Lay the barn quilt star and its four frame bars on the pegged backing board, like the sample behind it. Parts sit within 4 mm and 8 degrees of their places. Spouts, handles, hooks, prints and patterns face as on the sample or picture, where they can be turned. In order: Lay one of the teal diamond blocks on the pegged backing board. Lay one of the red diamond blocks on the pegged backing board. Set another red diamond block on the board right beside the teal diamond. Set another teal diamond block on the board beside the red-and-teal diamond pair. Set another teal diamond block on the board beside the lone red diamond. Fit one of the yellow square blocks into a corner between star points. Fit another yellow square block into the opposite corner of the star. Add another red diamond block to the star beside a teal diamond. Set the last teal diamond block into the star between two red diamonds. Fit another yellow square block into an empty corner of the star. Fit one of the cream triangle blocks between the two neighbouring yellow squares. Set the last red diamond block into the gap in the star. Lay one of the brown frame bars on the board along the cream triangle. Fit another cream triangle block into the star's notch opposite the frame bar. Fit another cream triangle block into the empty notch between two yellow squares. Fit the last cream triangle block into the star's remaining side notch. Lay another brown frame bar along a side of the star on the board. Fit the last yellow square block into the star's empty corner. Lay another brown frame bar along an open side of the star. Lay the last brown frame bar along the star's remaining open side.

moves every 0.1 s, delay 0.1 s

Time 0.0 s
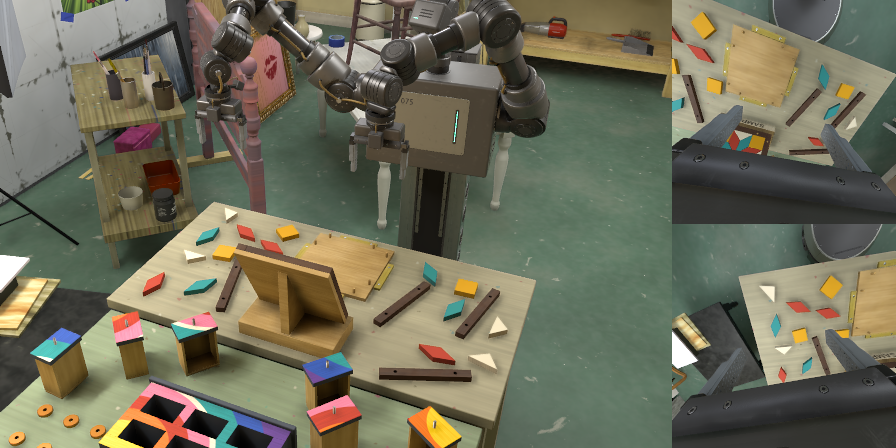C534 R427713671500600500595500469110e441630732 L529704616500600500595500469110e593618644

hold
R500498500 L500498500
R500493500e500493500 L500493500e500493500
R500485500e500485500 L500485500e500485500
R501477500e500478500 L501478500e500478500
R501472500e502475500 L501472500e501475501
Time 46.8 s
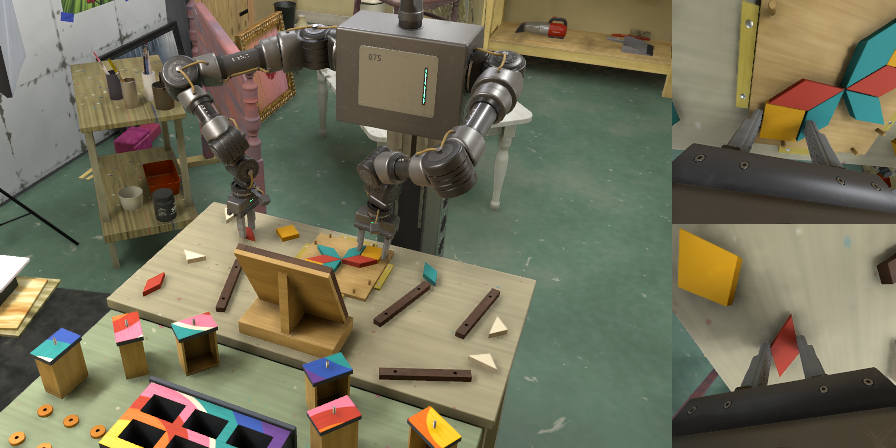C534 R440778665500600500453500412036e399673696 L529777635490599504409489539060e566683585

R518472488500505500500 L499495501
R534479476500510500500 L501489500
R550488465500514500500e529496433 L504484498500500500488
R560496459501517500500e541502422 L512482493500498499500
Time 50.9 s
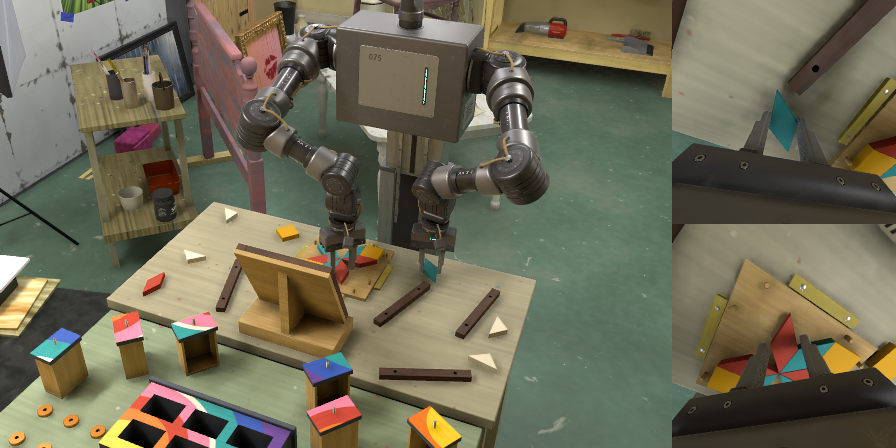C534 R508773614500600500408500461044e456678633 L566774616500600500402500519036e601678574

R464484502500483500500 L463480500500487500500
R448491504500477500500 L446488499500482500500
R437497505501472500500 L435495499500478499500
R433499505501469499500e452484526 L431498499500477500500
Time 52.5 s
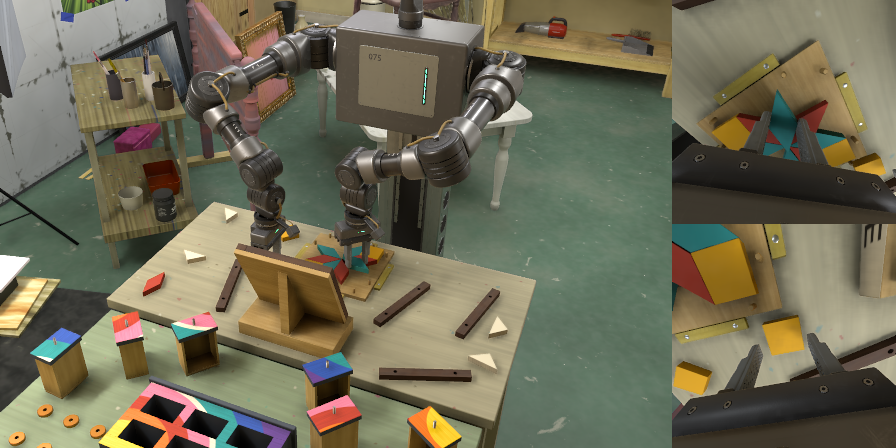C534 R461775619501600501460501408063e424670652 L518772617500600500407500463036e563677586

hold
hold
R500501500 L500501500500499499500
R500503499499501501500 L500502501
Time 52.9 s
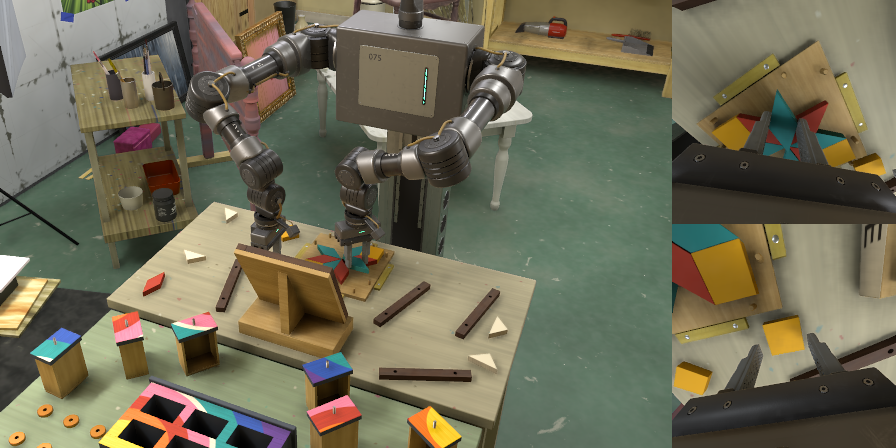C534 R461775619501600501460501408063e424670652 L518772617500600500407500463036e563677586

R500505499 L500504501
R500506499 L501505500499500500500
R500506500 L500506500
R500507500 L499506501
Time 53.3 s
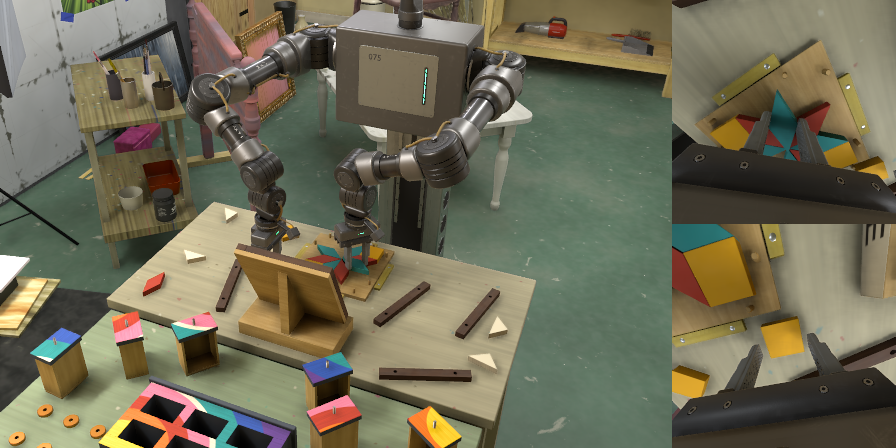C534 R461777619500600500460500409063e425672652 L518774617500600500407500462036e562678586

R500507501 L498505502
R500506501 L498504502
R500503500 L498502502
R500501500500500500485 L499501501500500500510
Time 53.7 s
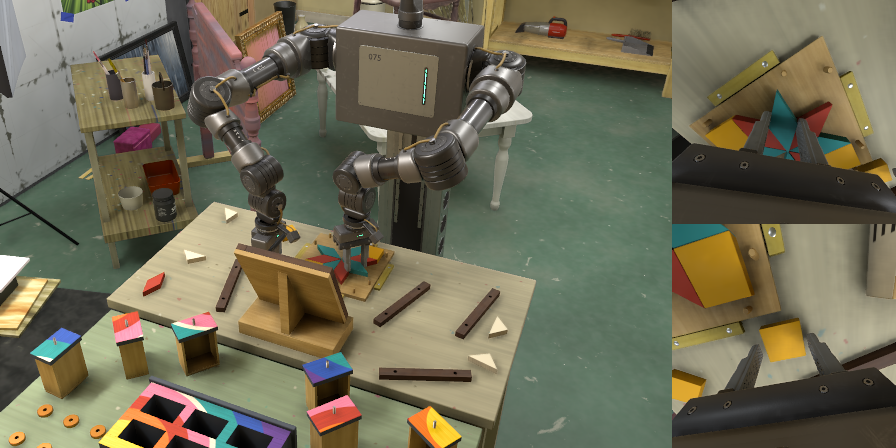C534 R461780619500600500460500409063e425673652 L517776618500600500407500462036e561679587

L500501501500500500508
R500500500
hold
hold
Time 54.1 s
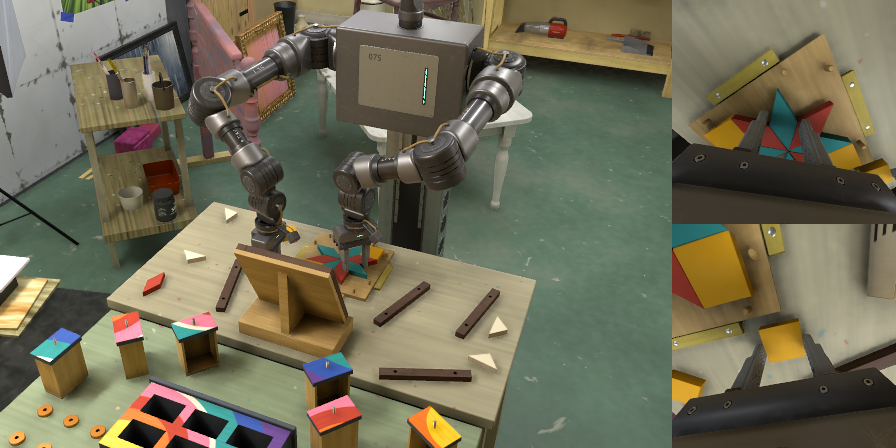C534 R461780619500600500460500409052e425673652 L517776618500600500407500462044e561680587

hold
R500499500 L501498499
R500491500 L504493496500499500500
R502481500 L509488491500498500503e509487492
R508474499 L522484478500495500500
R517473497501500500500 L535483464500493500500
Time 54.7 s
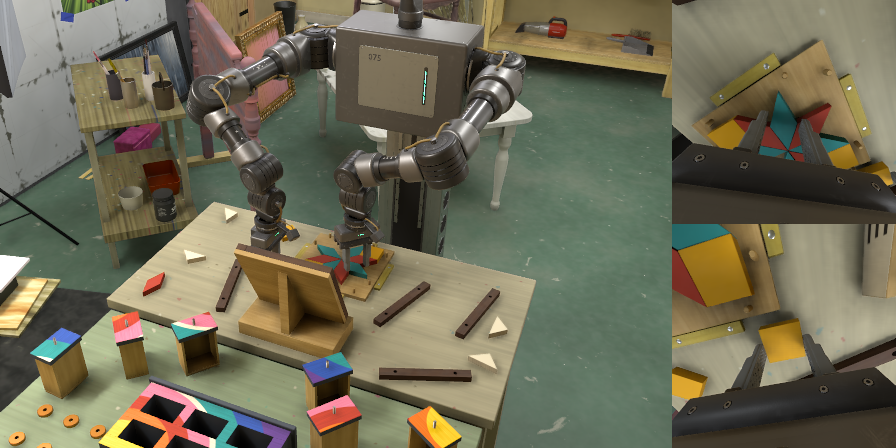C534 R461775619500600500460500409052e424669652 L519773616500600500408500461047e565676584

R534479493502499499500 L546487452500491500500
R548488490503499499500 L551493447501490500500
R558496489504499499500 L553498445501489500500
R561499488504500499500 L554499444500489500500e563491487
